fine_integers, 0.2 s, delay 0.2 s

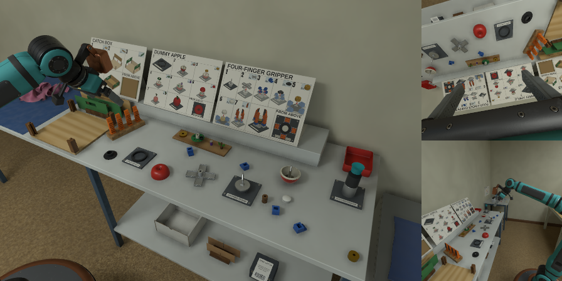R 378 422 438, 19 53 -82, -94 34 0, 110. Base. Camera 844 -342 891, -13 78 -61, 99 14 -3
37795,42211,43814,-14971,21366,4667,11000,0,0,0

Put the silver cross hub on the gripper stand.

37892,42259,43764,-14981,21381,4686,11000,10127,462,-8
